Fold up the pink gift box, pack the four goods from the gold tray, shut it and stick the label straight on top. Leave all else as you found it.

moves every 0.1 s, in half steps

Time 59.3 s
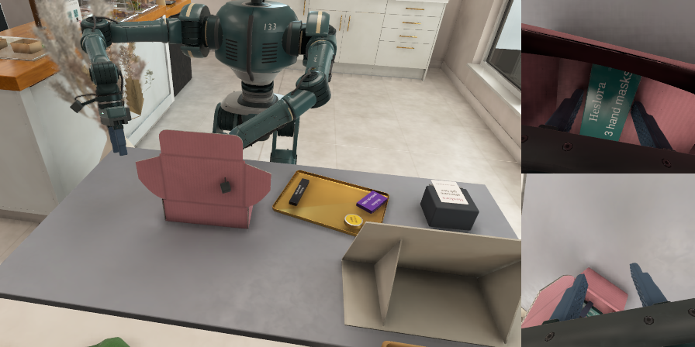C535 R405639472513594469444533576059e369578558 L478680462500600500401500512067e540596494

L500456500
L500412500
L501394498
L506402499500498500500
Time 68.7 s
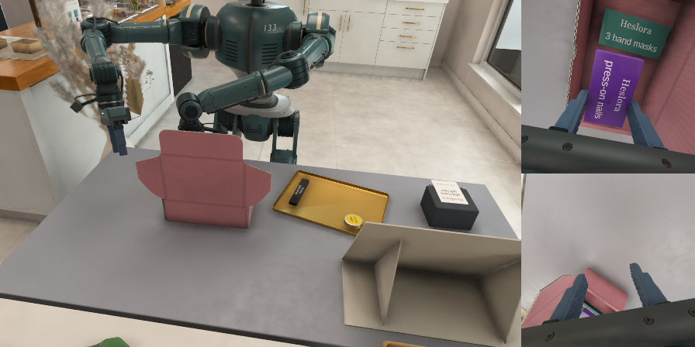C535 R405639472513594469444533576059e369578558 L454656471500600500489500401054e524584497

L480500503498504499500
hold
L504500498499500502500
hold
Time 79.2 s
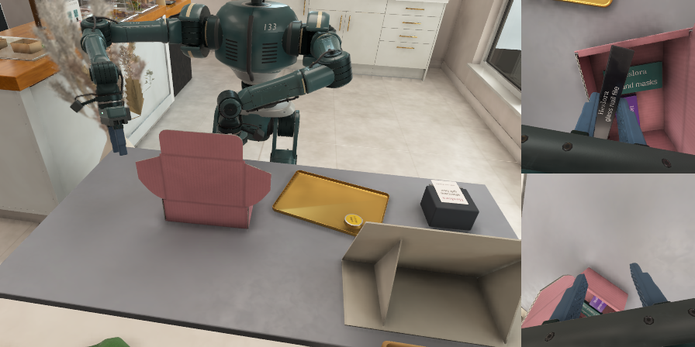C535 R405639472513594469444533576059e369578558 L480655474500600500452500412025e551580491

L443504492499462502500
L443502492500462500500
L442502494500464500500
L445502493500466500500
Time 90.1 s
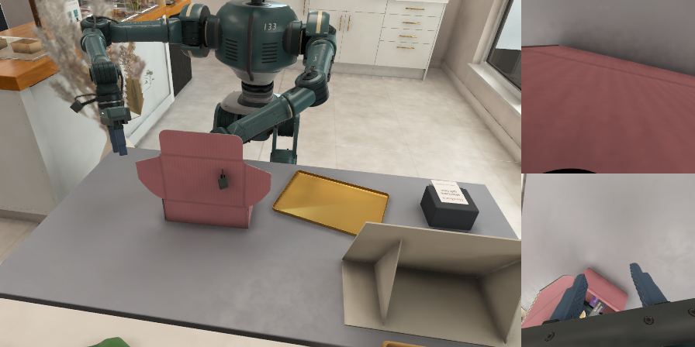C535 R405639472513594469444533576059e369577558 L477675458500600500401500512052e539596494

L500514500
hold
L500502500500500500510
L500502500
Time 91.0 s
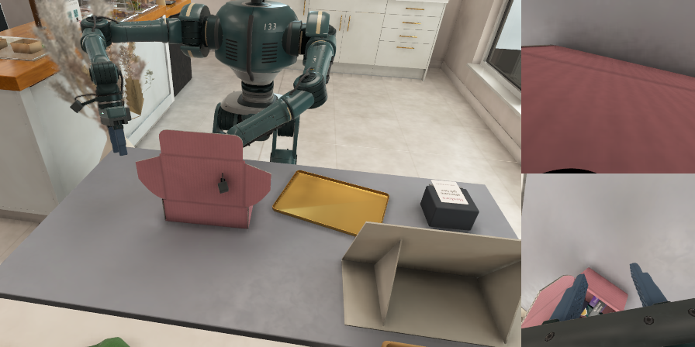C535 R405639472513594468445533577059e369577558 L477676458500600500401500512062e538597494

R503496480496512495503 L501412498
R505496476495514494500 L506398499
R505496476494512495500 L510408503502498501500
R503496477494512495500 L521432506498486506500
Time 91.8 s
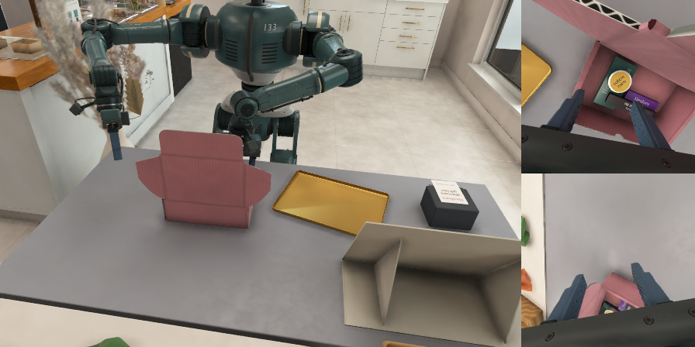C535 R407637462514590458465544583066e371578554 L487650460489599492402488486065e560579491

R504496478494514495505 L544482506493468515500
R503496477494512495500 L543482503493466515500
R503496477495512494500 L544482498493466515503
R503496480495514494500 L543484493493468515500
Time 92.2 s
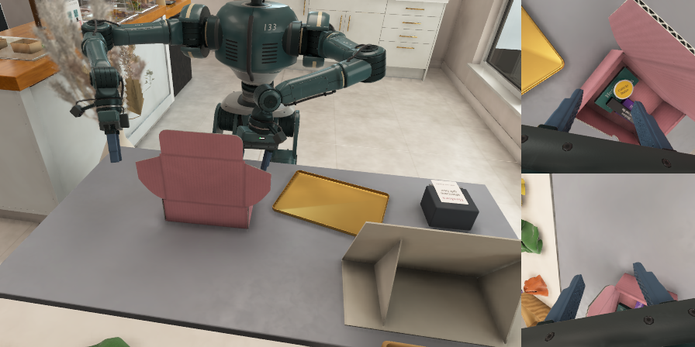C535 R408636457513587453476548584068e372579551 L497646460480596483411475462068e576577494

R504496478494514495500 L543482490493466512500
R503496477494512495500 L544480486492466514500
R503496477495512494503 L543480480493466515500
R503496477495514494500 L541482476493468515500
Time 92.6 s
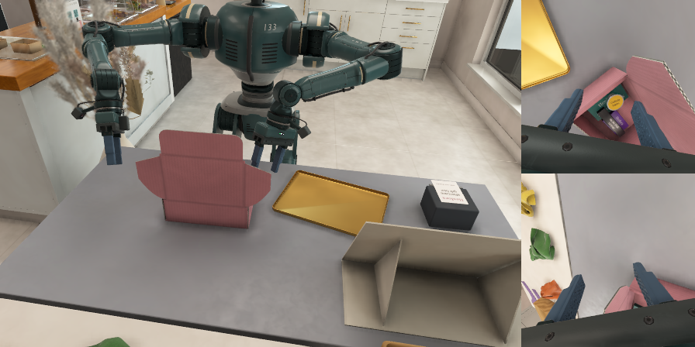C535 R408635452512585448486553584071e374579549 L507641457475593472427463443068e588576499

R503496480494514495505 L538484473492468514504
R503496480494514495500 L534484468492466514500
R504496478494514495500 L531484463493466515500
R503496477494512495500 L526486457493468515500
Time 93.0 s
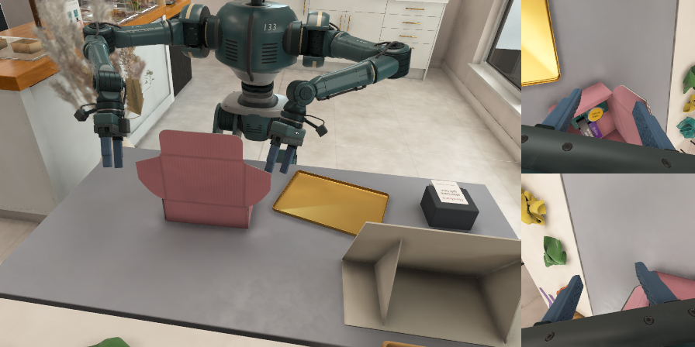C535 R409635447509582443498557582073e375580547 L514638449473588460448452429072e595577503

R503496477495512494500 L520486450492468514503
R503496480495514494500 L517488445492468514500e500498500
R505496481494514495503 L513490440493466515500
R511498483495510496500 L509490439493466515500
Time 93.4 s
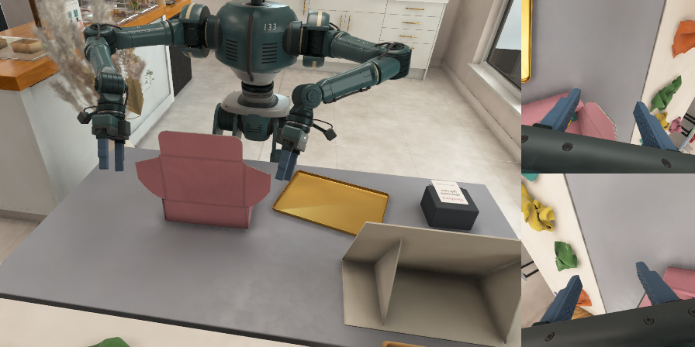C535 R410634442507579439508560579076e377580544 L518635437476582449474444422075e595577503

R517498488 L505490441492468514500
R522498491498502499500 L487492458493476510500
R522498494 L470496477496486505500
R514500498 L476498492498494503500
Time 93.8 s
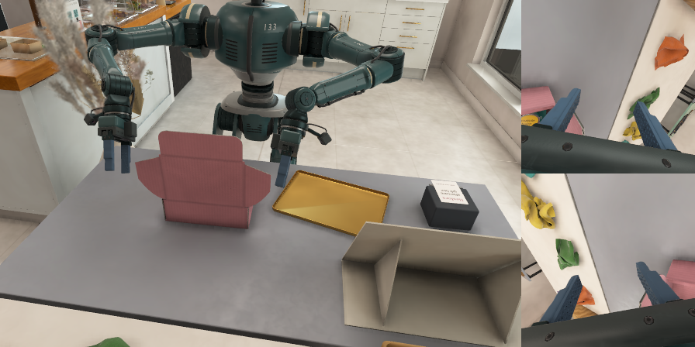C535 R415633440507579439510561579076e379580541 L514634429479579442490440421075e590579500

L491500498499498502500
L500500500
hold
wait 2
R514502495503500500500 L489500494503500500500
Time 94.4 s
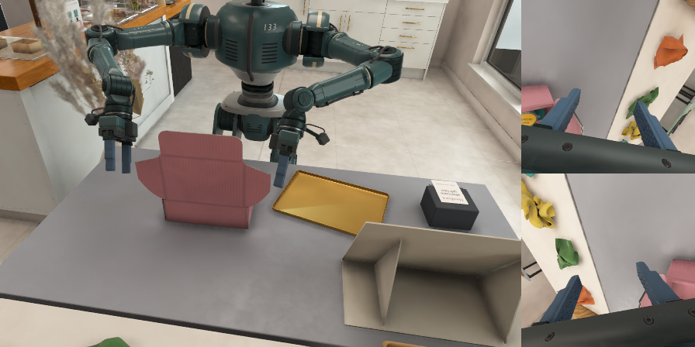C535 R415633441507579439510561579076e379580541 L514634429479579442491439421075e589579499

R526502492506498499500e517490478 L478502489506498499500e486500495
R528502493506498499500 L476502492
R520500497 L483502499
R512502504 L491500506
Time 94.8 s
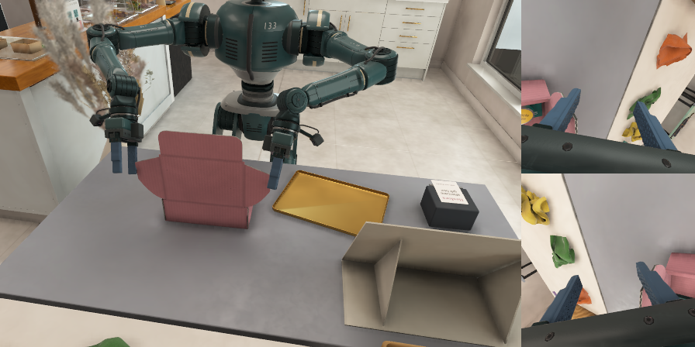C535 R419634439507581441509558581076e381579538 L510634427480580444491441419075e585579497

R511500508 L492500514502502501500
R514502521504500498500 L492500527504502501500
R519504532508500496500 L491502538507500500500
R529504542510498493500 L484502548512502504500e505490504
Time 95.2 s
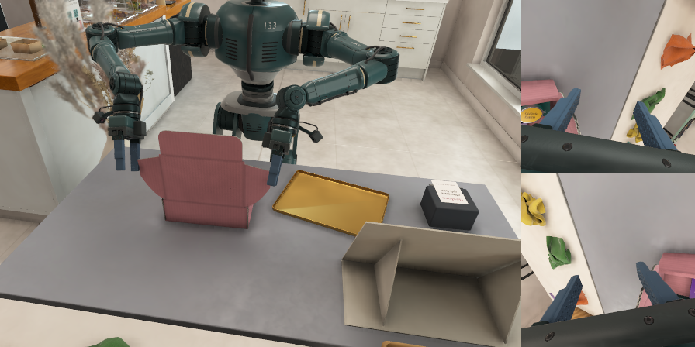C535 R420634444507582444509556583076e380578539 L510634432481582446490444418075e586579498

R536504545511496488500e490502513 L476504552516504509500
R544506538509492482500e490500513 L467504550513508515500e502494501
R548506529508490476500 L460504543513510522500e515514507
R549508522509488472500 L460506533518512526500
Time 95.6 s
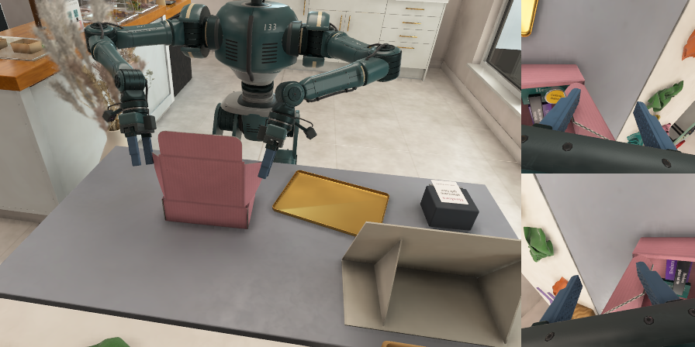C535 R429635452520585451510548587076e378579542 L504635442469584456490451413075e588579499

R546508512511486468500 L460508523521514526500
R540510503515486467500 L460508513522514527500
R538510496517488468486 L462508507524512528488
R535512494517490468500 L466510502524510528500
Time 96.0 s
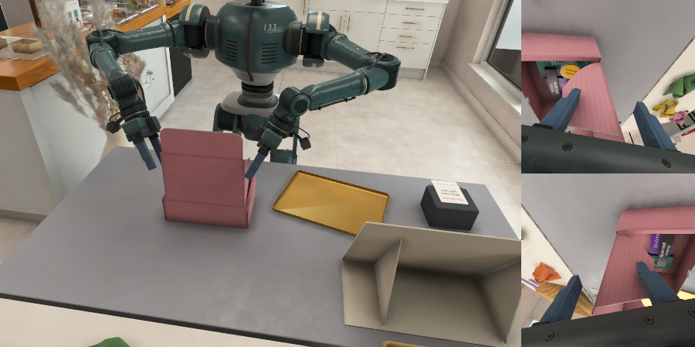C535 R438637454544582463511536593073e380584540 L495637445449582475489464407073e587585499

R532512494517490468474 L469512501524510528474
R527512491520492467500 L470512497527508528500
R524514488521494469477 L473512492529506525477
R520514487519496472500 L479512491526504522500
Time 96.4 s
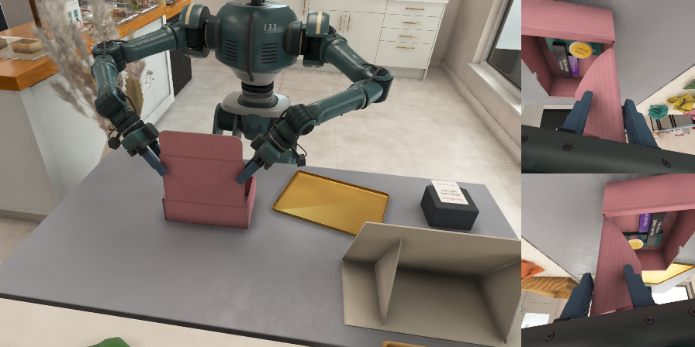C535 R443639452565573479511518598038e385592534 L489639445432573494489482402039e583594498

R514510488517496475478 L484510491521502521477
R508508489517498481500 L490508493522502514500
R504508491520500487500 L495506494520502507500
R501506496512500494497 L496504495512500504500
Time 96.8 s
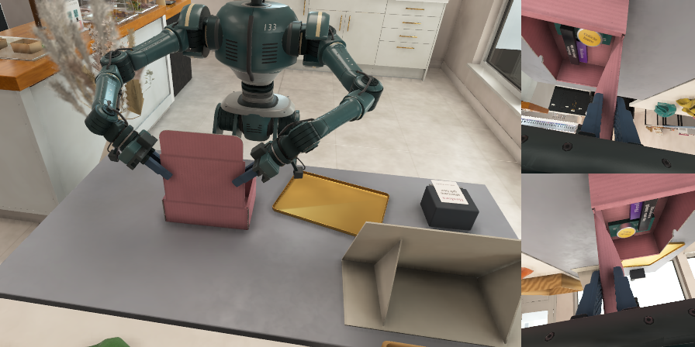C535 R446640449576564490511503599017e393596528 L487641443424564507488497401016e577599497

hold
hold
R500502500500502503493 L500502500500498497492
hold
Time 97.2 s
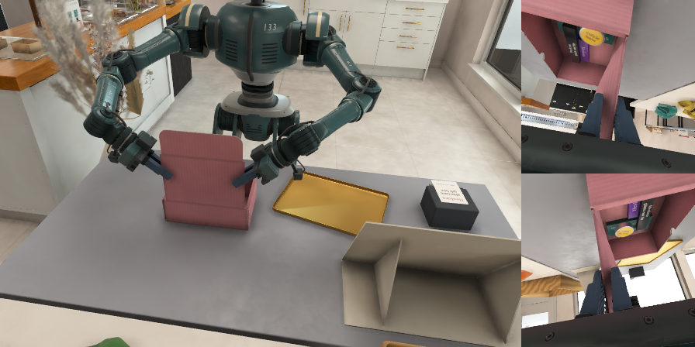C535 R446641449576564490511501599007e394596528 L487641443424564508488499401015e576600497

R500502500500500500500 L500500497500500500500
L498500499500500500497
R498502499500500500497
hold
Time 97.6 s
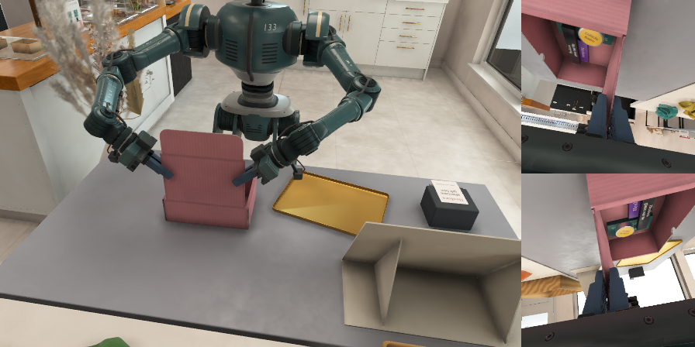C535 R446641449576564491511501599006e394597528 L487641443424564509487499401007e576600496

R498502499500502500510 L500500497500498500510
hold
hold
R501500498 L500500500500498500497
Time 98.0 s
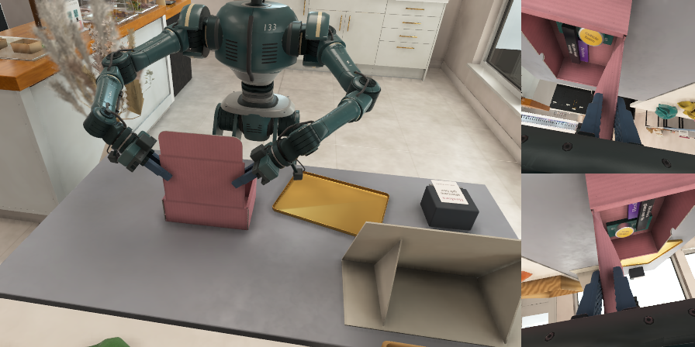C535 R445641449576564491511501599016e394597528 L487641443424564509488499401017e576600496

hold
hold
R493500500 L506502499500500500504
R456500504500500500503 L543502493
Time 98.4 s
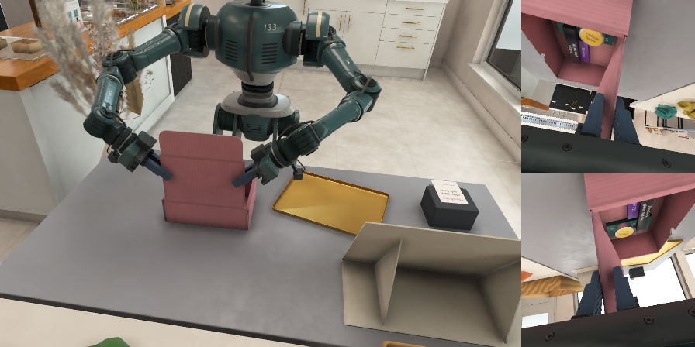C535 R445641449576564491511501599016e394597528 L487641443424564509488499401016e576600497

R423500509 L578500489
R440500507 L562500492
R480500503
hold
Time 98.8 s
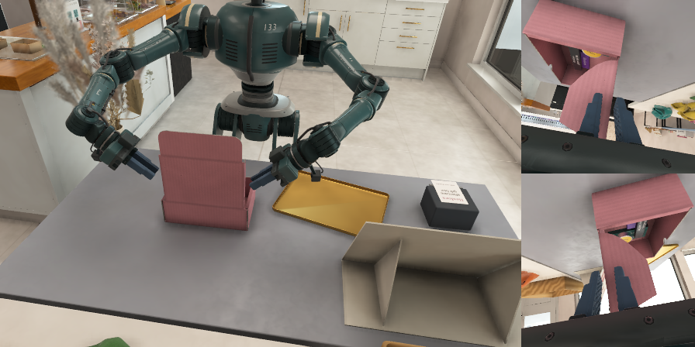C535 R434641450576564490511501599019e391596530 L498641441424564508488499401018e582600499

L500500500
hold
R500500500
hold
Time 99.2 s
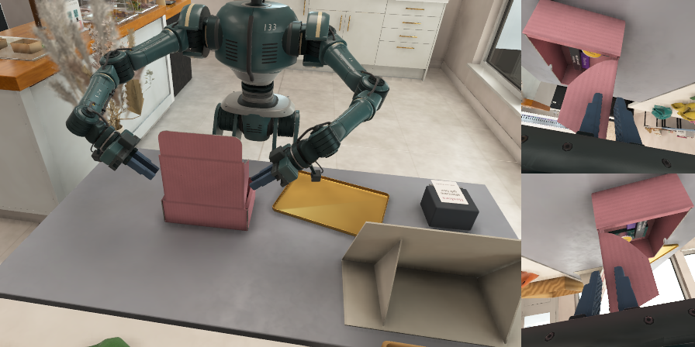C535 R434641450576564491511501599019e391596530 L498641441424564508488499401018e582600499

hold
R477472497489506512503 L504526475486500502500
R459442494477512520508 L508550453472500504500
R472424494472514524500 L508560450466502505500
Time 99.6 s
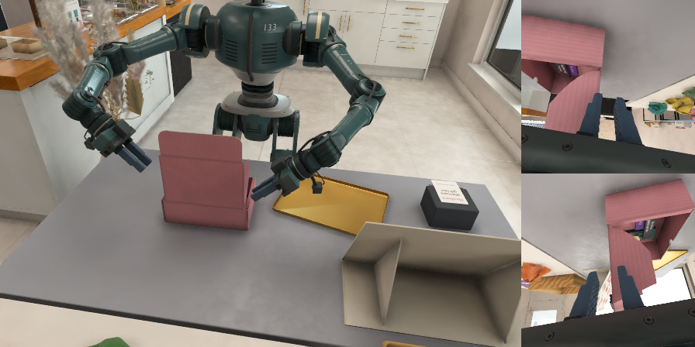C535 R429633449569570479517514598027e385592534 L499648435423563500488485402018e580603499

R499420494473514525504e459446541 L501558456469502504500
R512416494475514523500e469440534 L490558470480500503500
R515412494475514523504e479448524 L481554485492500501500
R515414494475514523500e486454522 L472550497497500500500
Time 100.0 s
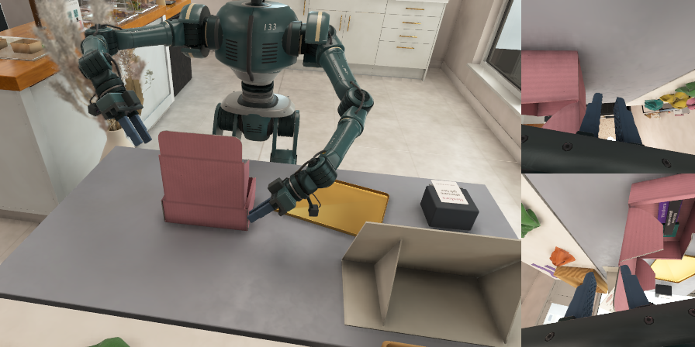C535 R431614448551574457522537590035e378580542 L497660429421562493487473405018e573610499

R516416492472514524505e493452512 L468548503
R523424493473514525500e500452507 L468548506
R532434491475514523504 L471544505
R544448486475514523500 L482528504
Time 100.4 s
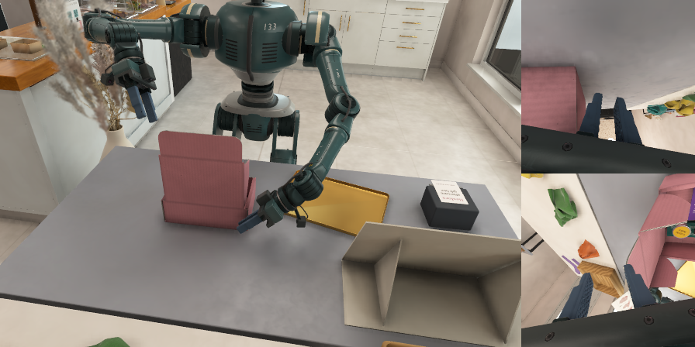C535 R437598447532571437523559578044e378570543 L490671430421561493487473405018e564614499

R553462483475514523504 L494508501
R566474480472516524500
R573486477473516522505
R579492475475514523500
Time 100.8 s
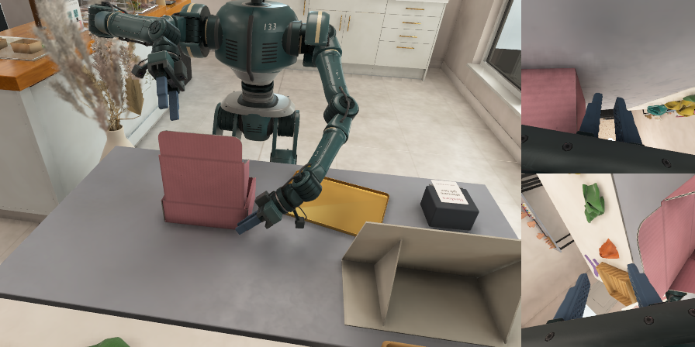C535 R452593442512560421518577562053e386564535 L490671430422562493488473405018e563615500

R581494476473514525504
R583496477472514524500
R581498479473514522503e594488443
R567506481477514520500e585496454
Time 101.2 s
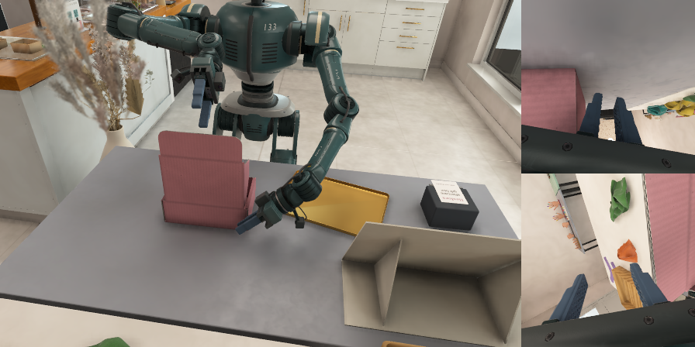C535 R468593438496546411510588546060e405561522 L490671430422562493488473405018e563615499

R554514486482510517500e569508465
R528514493491506508500
R508504499496502502500
hold
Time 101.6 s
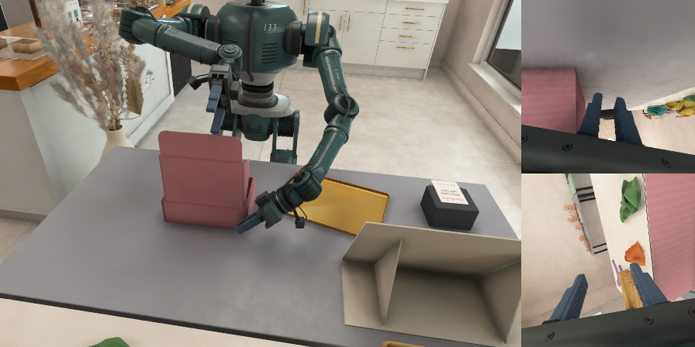C535 R475595436488537408505593537060e415562517 L490671430422562493488473405018e563615499

hold
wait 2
R498500499
R497502498
hold
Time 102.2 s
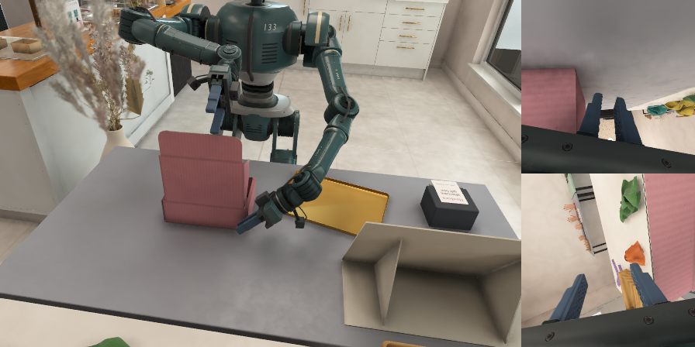C535 R475595436488537408505593537060e414562517 L490671430422562493488473405018e563615499

hold
hold
R496510502 L502500507
R493518502500498500500 L505500514500498500500
R496520502
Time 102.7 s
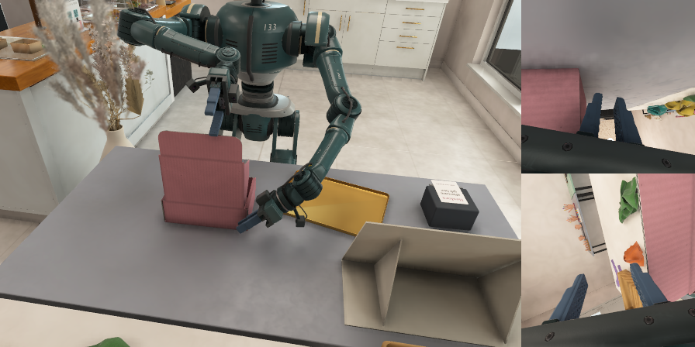C535 R475597436489538408505593537060e413563517 L490671431422562492488473405018e566615500

R499516502
R502512514
R504510531
R505518549
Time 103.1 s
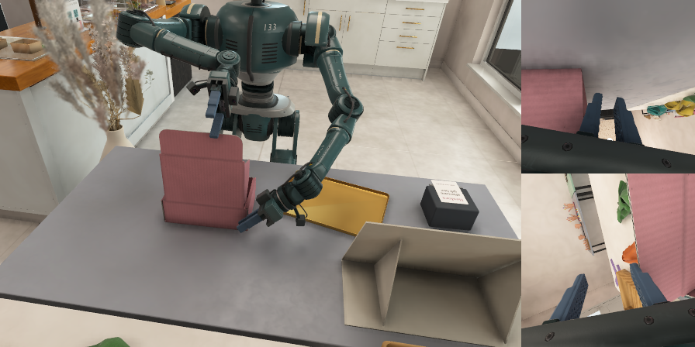C535 R475599439489537408505593537059e412564517 L490671432422562492489473405018e567615500

R508530559 L500500500
R507546553506500499500
R505562539514500498500
R503570522525500497503
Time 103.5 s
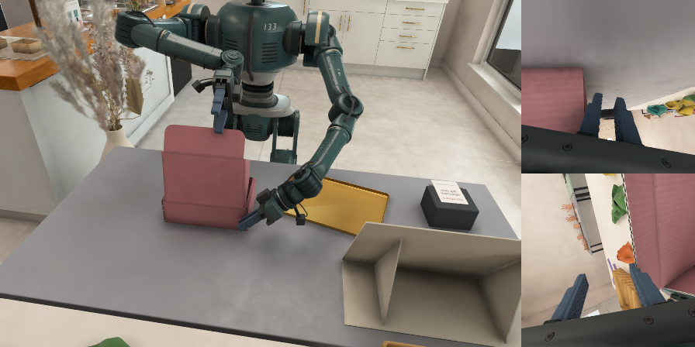C535 R476605451489540409505592539059e411566517 L490670432422561492489472405018e567615500

R500562507534500495503e501508498
R500546503536500495500
R499544504536500495500
R500550503539500495500
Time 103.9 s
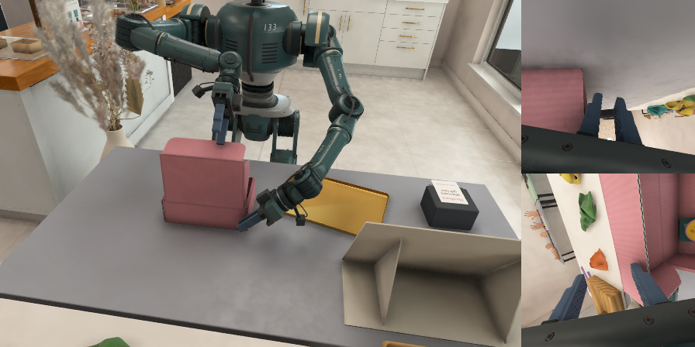C535 R476615453491562422508579561061e411567517 L490671432422562492488473405018e567615500

R500552503539500495500
R501548506536500495500
R500542507536500495495
R502538511536500495500
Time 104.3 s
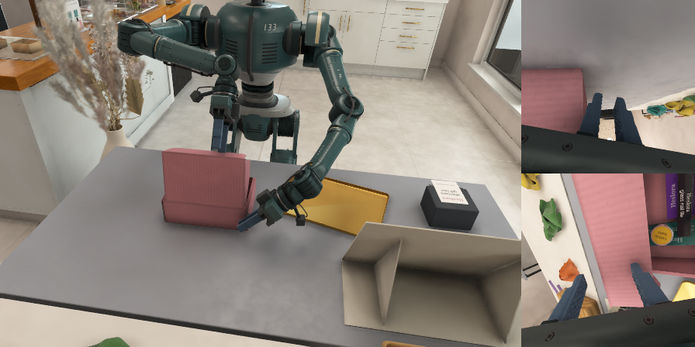C535 R476625454493581442510558581058e412571516 L490671432422562492489473405018e567615500

R503540520536500495484
R504550541534500495500
R506562558527500498497
R506570555
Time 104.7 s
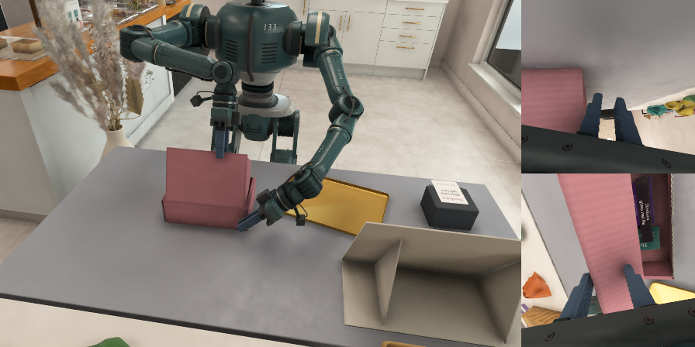C535 R478634462496593463511537592044e413575515 L490671432422562492489473405018e567615500

R504568544499500502500
R504560531489500502500
R503550520484500501500
R500534510
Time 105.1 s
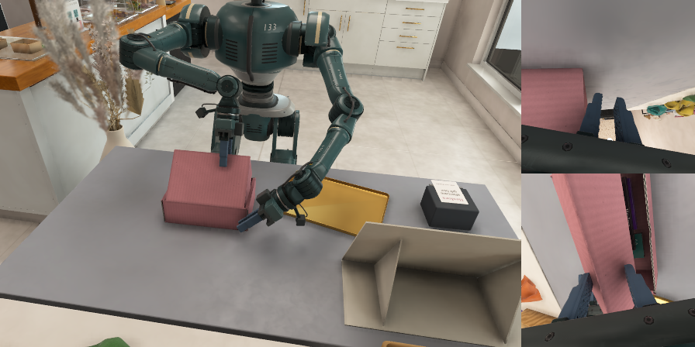C535 R479646470495590458511543590045e412581516 L490671432422562492489473405018e567615500

R499516502497500500500
hold
hold
R500518497497500500503
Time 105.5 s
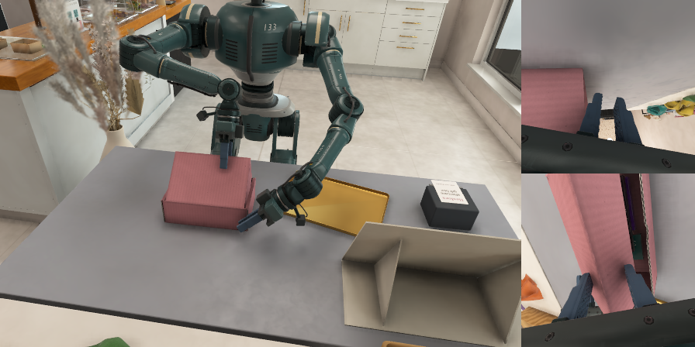C535 R479648471495590456511544589045e411581516 L490671432422562492489473405018e567615500

R500532497493500502509
R501536498
R502532504500500500514
R502526517514502498500
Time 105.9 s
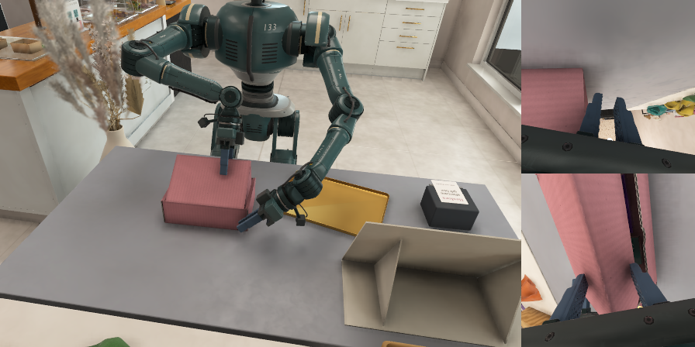C535 R479654471494589454511546588064e412585515 L490671432422562492489473405018e567615500

R504516528529502495518e500500500
R504518531536500495500
R504524528536500495506
R503528522536500495500
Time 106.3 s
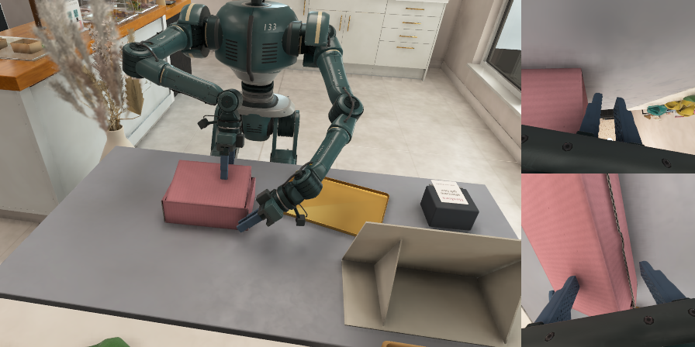C535 R480658477497597476512524596084e413586515 L490671432422562492488473404018e567615500

R503526512534500495500
R502522507524500495500
R500518503512500497500
R499510502506500499500
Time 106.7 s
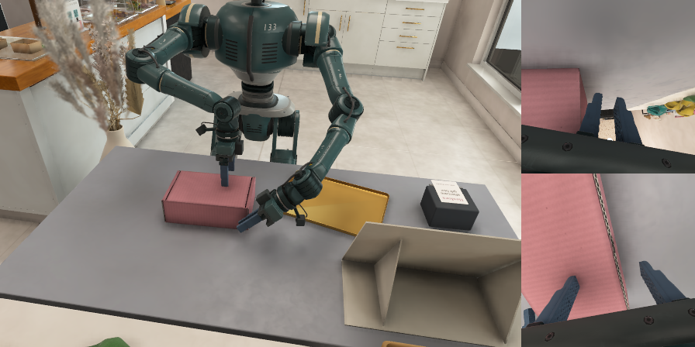C535 R480663479500600494513506599084e415590515 L490671432422562492488473404018e567615500

R500504500
hold
hold
R500482500 L524462491
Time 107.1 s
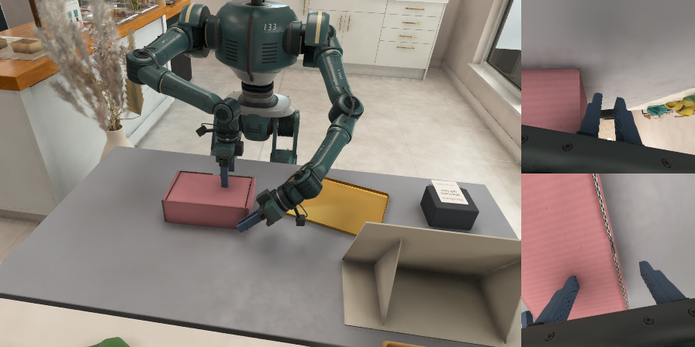C535 R480663479500600495513505599084e415590515 L491670432422562492488473404018e567615500

R500464500 L551426486
R497454498 L567418488498500499500
R490458497500500500494 L574428496497498498500
R486470495501500498500 L583454510493494492500
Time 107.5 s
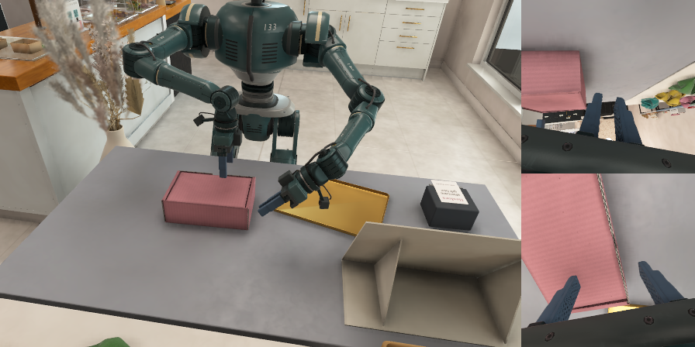C535 R478653478500600495513505599078e413586515 L506653430423563489490471405018e581607501

R485482493502498497491 L593480526491492488503
R483488492501498496500 L599492535490492487500
R479492491498500496494 L599496538490492487500e590468553
R477496490500500497500 L599498538490492487500
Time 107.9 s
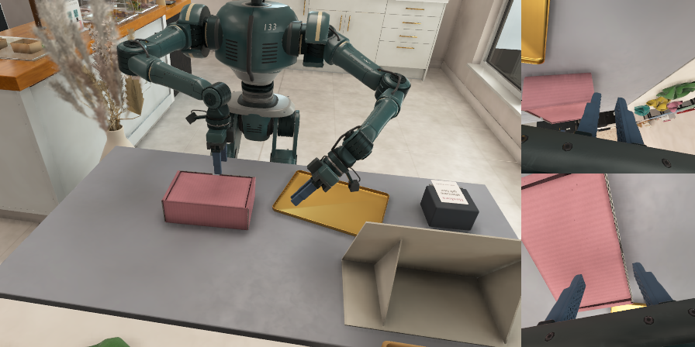C535 R474651477503600495512505599067e409585517 L528651438431569479493464407021e602601511

R476498489501500496494 L602496538488492486500
R476498489501500496500 L601498539489492484500
R474498491501500496494 L599498538491492486503
R474498491501500496500 L598498537490492487500
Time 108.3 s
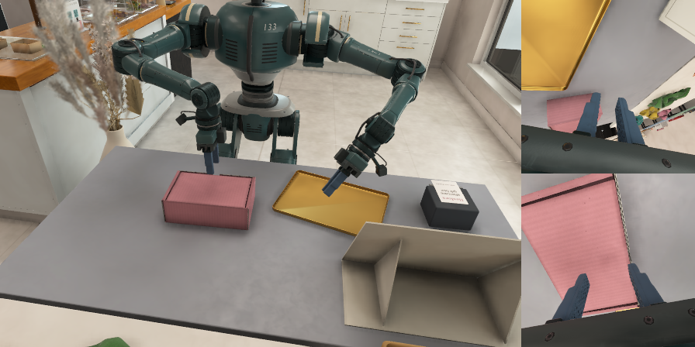C535 R469651474506600496512504599055e405585519 L551651447441574468495457410024e618595526

R476496489499500494494 L601496536488492486500
R476496489499500494500 L601494536490492487500
R476498492501500496494 L599496538490492487500
R476498492501500496500 L599496538488492486500
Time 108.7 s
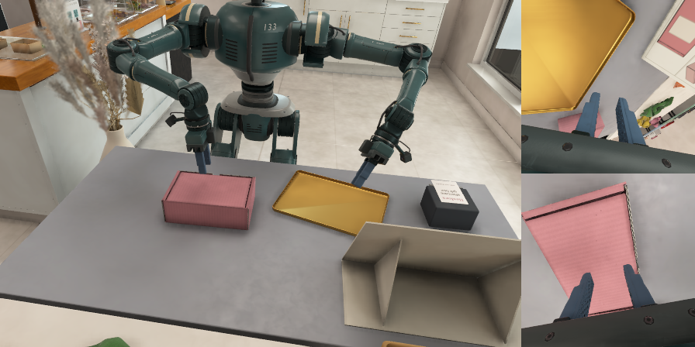C535 R463650472510599496512503599043e401585521 L573650455451576458495449414024e627587543

R476498489501500496493 L602496538489492484503
R476498489501500496500 L602496538491490486500
R474498491501500496495 L601496536490490487500
R474496491501500496500 L601496539488492486500
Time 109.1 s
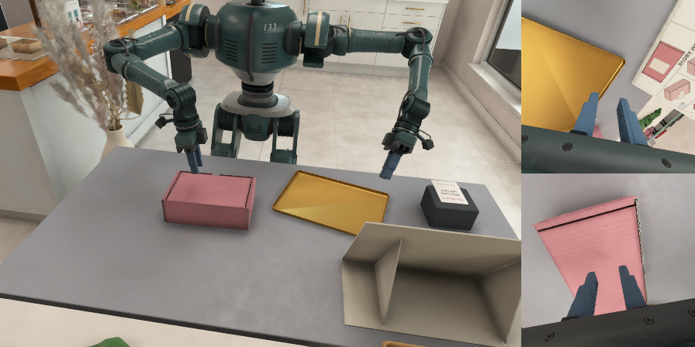C535 R458649470514599496513502599030e398586523 L596649464463577448495443418027e631578558

R476496489499500494494 L602494538488492486500e504472564
R477496490 L602494538490492487500e501478558
R476498492501500496493 L601494536490490487503e499482554
R476496489501498496500 L601496539489490484500e497488553
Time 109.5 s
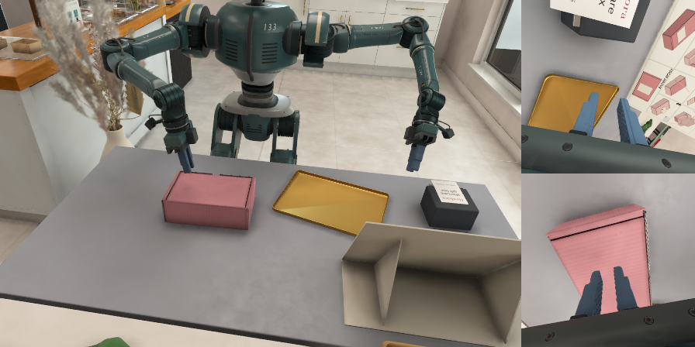C535 R453648467518598497512501599017e395586525 L619647472475575439495436423030e631573572

R476498489501498496495 L599494538488492486504
R474498491501500496500 L602494538490492487500
R474496491501500496495 L601498536490492487500
R477496490501500496500 L586512533490492487500
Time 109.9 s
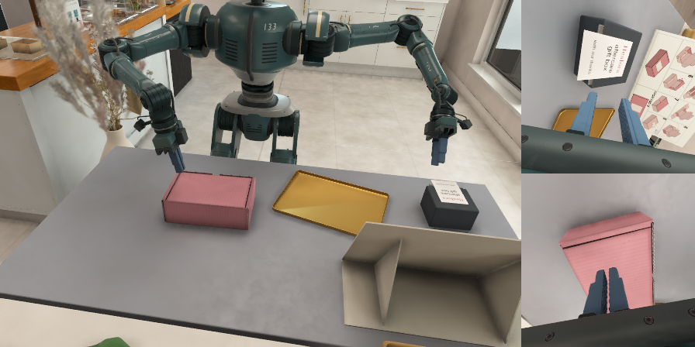C535 R447647465521598497511500599005e392587527 L641647481487572432493431428032e630573582

R477498490501500496495 L568528526493494490500
R476498492501500496500 L539544515496496495500
R477498490500500497500 L512552504
R485498493500500497500 L501536498
